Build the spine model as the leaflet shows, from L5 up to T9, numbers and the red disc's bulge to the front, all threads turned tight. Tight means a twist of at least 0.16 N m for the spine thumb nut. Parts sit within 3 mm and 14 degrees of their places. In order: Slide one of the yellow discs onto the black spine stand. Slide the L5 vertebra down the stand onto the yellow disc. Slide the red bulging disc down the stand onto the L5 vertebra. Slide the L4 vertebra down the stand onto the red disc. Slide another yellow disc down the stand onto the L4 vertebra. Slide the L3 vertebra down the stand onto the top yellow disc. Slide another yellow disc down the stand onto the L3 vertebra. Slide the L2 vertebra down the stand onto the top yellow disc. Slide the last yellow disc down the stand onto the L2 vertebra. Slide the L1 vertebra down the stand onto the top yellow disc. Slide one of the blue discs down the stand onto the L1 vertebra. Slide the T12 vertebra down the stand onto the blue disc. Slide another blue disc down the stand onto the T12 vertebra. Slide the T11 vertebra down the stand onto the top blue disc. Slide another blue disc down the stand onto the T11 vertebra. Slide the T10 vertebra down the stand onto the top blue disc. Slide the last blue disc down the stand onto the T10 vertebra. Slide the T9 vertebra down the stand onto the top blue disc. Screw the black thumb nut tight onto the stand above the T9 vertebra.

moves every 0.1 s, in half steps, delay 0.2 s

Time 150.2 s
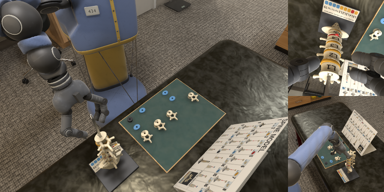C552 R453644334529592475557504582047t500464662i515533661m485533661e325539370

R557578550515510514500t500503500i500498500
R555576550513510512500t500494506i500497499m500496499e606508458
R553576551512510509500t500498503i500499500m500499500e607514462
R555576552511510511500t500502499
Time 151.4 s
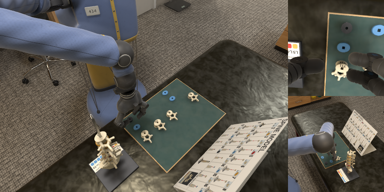C552 R485693366501600498573500568036t500470659i515529660m485529660e393553349

hold
hold
R502532501
R504564499500498500500e520542487
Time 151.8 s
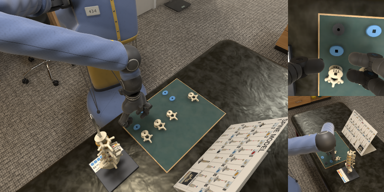C552 R486695368500600500574500567036t500470659i515529660m485529660e394554348

R502574501
R502562501
R499550502
R499536502
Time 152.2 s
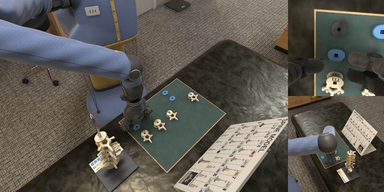C552 R486708367500600501573500568036t500470659i515529660m485529660e399564346

R501520504
hold
hold
Rt500504500i500496500m500496500
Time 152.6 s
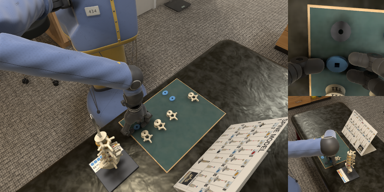C552 R486715367500600500574500568036t500470659i515528660m485528660e400568345

Rt500511500i500489500m500489500
R499500502t500501499i500499500m500499500
Rt500502498i500498499m500498499
Rt500502498i500499499m500499499
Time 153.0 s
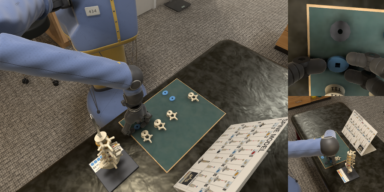C552 R487715367500600500574500568026t500475659i515523660m485523660e400568345

Ri500498499
Rt500504499i500497499m500497499
hold
R499496502i500496499
R499486502
R501470502m500497499e497480505
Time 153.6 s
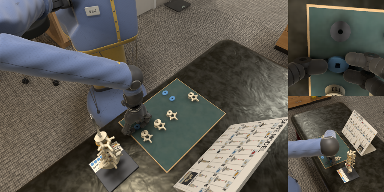C552 R486715367500600500574500568026t500475657i515524659m485523659e399568344

R501448502t500504499e491464510
R502436501e485460510
R502456501
R502484501
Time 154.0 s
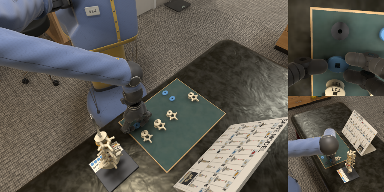C552 R486708368500600500573500568025t500476658i515523659m485523659e397561346

hold
hold
R495460495
R491422485500498500500
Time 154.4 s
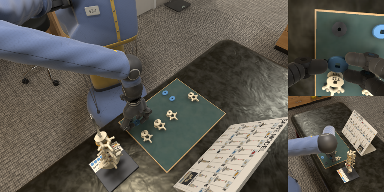C552 R487704367500600500573500568025t500476658i515524660m485523659e397560347

R489400480e459436522
R489398480
R489396478499498502500
R490398477e462446525
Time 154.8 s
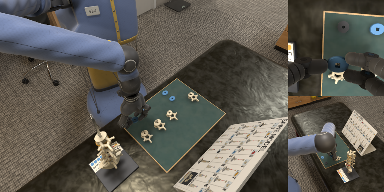C552 R484688364501600500573499569025t500476658i515524660m485523659e388548351

R490396477e464444528
R489396478e465446530
R489396478500498500500e467450531
R490396477e469452531
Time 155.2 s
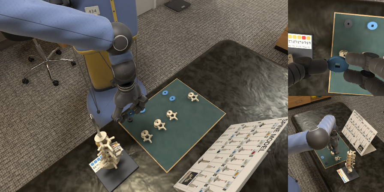C552 R481666359501600500572500569025t500476658i515524660m485523659e380535357

R490396477e475452533
R489398480499498502500
R489396478
R489396478e487456534
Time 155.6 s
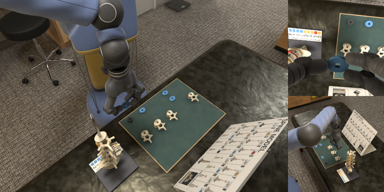C552 R479644353501600500571499570025t500476658i515524660m485523659e372524365

R489396478e490454537
R488398476499498502500e492456537
R482404466e498448547
R476414452e502442554
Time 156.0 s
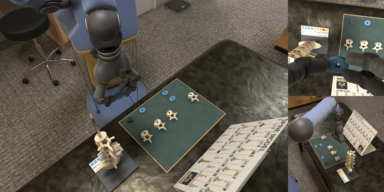C552 R476621348501600500571500571025t500476658i515524660m485523659e369514373

R466432435e500460537
R458454423e498484514
R456480418e498500499
R458498423499500502500
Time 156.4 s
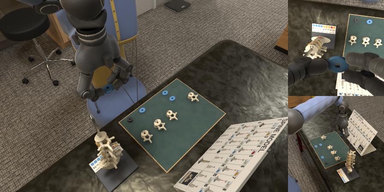C552 R469604336501600500570500571025t500476658i515524660m485523659e367505382

R472516449
R486528476
R495522495
hold
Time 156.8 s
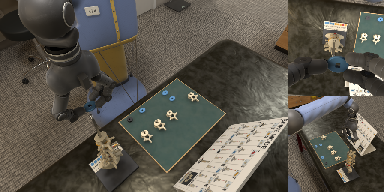C552 R462606321500600501570499571025t500476658i515524660m485523659e367508379

hold
hold
R503506503500502500500
R504514501500504500500
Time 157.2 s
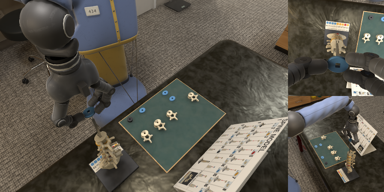C552 R461608321500600500570500571025t500476658i515524660m485523659e367508379

R502518501
R501518502
R501522504
R501526504
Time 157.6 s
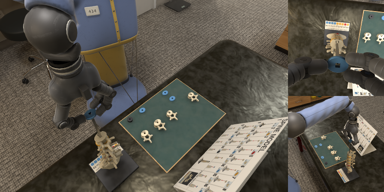C552 R461611321500600500571500570025t500476658i515524660m485523659e366510377

R501528504497500495500e483518487
R501530502494500490500
R499530504488500482500
R499532504484500473500e395566474
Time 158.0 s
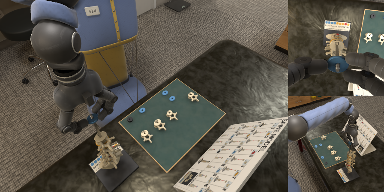C552 R462618321502600499571499570025t500476658i515524660m485523659e362514375

R499530504482500468500e378588470
R499530502480500468500
R501530502480500466500
R503532503482500468500i500494498m500497500
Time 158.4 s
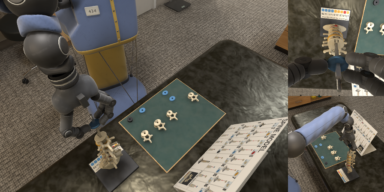C552 R462625320521597487571494570025t500476658i515524660m485523659e339528370

R503548503487500478500
R503564503495498488500i500496499
R503558503e487536486
R503540503t500503500i500498500
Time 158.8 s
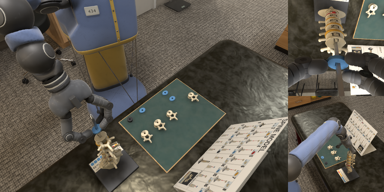C552 R462634320538589476569489571023t500476657i515522659m485520659e326541368

R503520505
hold
hold
Rt500502501m500501500
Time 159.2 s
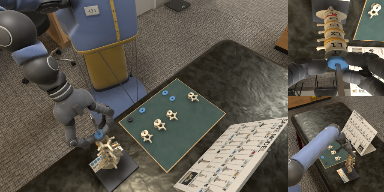C552 R462640320539589476569489572023t500476657i515522659m485520659e325543368

Rt500501501i500498500
Rt500501500i500499500m500500499
Rt500499500i500501500m500501500
Rt500498500i500502500m500502500
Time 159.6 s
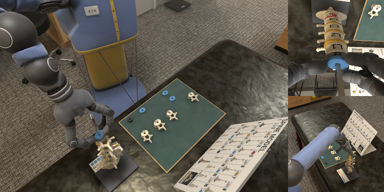C552 R462640320539589476569489572024t500476657i515523659m485521659e325543368

Rt500496500i500504500m500504500
Rt500495501i500505500m500505501
Rt500490502i500512504m500514503
Rt500488509i500513510m500515510
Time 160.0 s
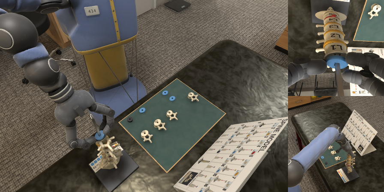C552 R462641320539589477569488572029t500473657i515525659m485523659e325543367

Rt500486513
Ri500508508m500508508
Ri500505504m500505504
Rt500496503m500503503
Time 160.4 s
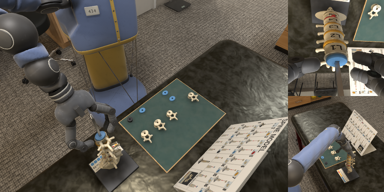C552 R462641320539589477569488572058t500459667i515539669m485539668e325543368

Rt500500501i500501501
Rt500501500
Rt500503497
Rt500502498
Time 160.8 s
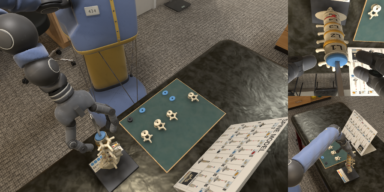C552 R462641320539589477569488572066t500455672i515543672m485543672e325543368

Rt500500499
hold
R498496506
R478492527
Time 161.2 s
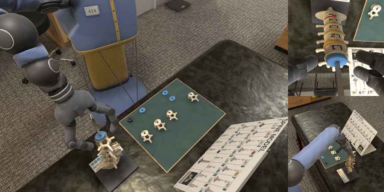C552 R462641320539589477569488572063t500457670i515543672m485542672e325543368

R457486553
R450486572499500502500e442506530
R462494581501498504500e460498527
R504518580506492510500e515488500
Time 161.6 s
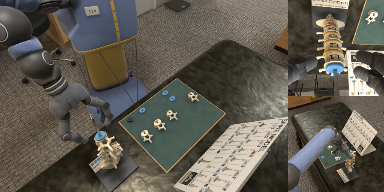C552 R454639330539589476569489572064t500456670i515543672m485542672e316544372

R547542571507488514500e572478470
R570554564508488517500e603474457
R570554562508486517500e608480458
R566554561507486514500e610488461
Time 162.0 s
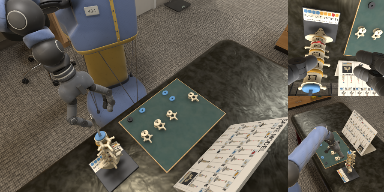C552 R461647345532593482565492576064t500456670i515543672m485542672e329539368

R568554557507488514500e616494462
R569558552507488514500e621502464
R573564546507488514500e623512465
R572568540507488512500e623520466
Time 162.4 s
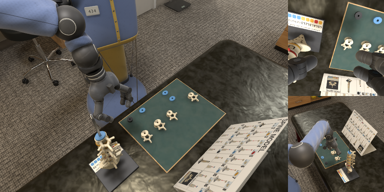C552 R475660357523597489558495581064t500456670i515543672m485542672e355536360

R571568536507488512500e623524473
R572568532505488512500
R572570532505488512500
R572570534505488514500
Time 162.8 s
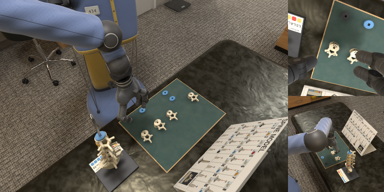C552 R491676365514599496551497586064t500456670i515543672m485542672e384540354

R570568531505488512500e621540495
R561558529506490510500
R546544523504492507500
R526522513501496504500
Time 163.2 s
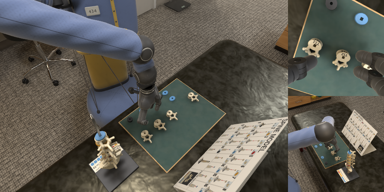C552 R506691371504600501544497590064t500456670i515543672m485542672e410549353

hold
R501498502
hold
hold
